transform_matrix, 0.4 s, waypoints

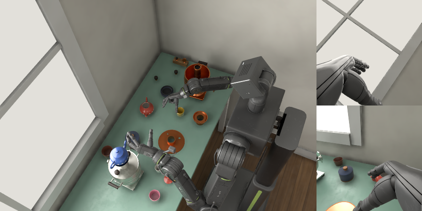R 506 -80 219, 2 62 -78, 100 -4 0, 74, tips 13 -3 106, 20 83 106, 5 84 106, -8 34 55, -18 33 50. L 453 278 584, 68 -73 2, -70 -65 -30, 81, tips 13 10 103, 18 -89 104, 3 -90 105, -11 -90 102, -24 -88 86. Base. Camera 15 738 1748, 31 -44 -84, -89 -45 -9
right matrix: 0.032 0.999 0.020 0.506 0.783 -0.038 0.621 -0.080 0.621 -0.004 -0.784 0.219; gripper: 0.074; thumb: 0.013 -0.003 0.106; index: 0.020 0.083 0.106; middle: 0.005 0.084 0.106; ring: -0.008 0.034 0.055; little: -0.018 0.033 0.050
left matrix: -0.227 -0.699 0.678 0.453 -0.189 -0.651 -0.735 0.278 0.955 -0.295 0.015 0.584; gripper: 0.081; thumb: 0.013 0.010 0.103; index: 0.018 -0.089 0.104; middle: 0.003 -0.090 0.105; ring: -0.011 -0.090 0.102; little: -0.024 -0.088 0.086
base: 0.000 0.000 0.000

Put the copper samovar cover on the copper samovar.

right matrix: 0.135 0.984 0.113 0.462 0.755 -0.176 0.632 -0.023 0.642 0.000 -0.767 0.063; gripper: 0.081; thumb: 0.013 -0.008 0.104; index: 0.020 0.087 0.105; middle: 0.005 0.087 0.105; ring: -0.008 0.034 0.056
left matrix: -0.226 -0.699 0.678 0.453 -0.189 -0.652 -0.735 0.279 0.956 -0.294 0.015 0.584
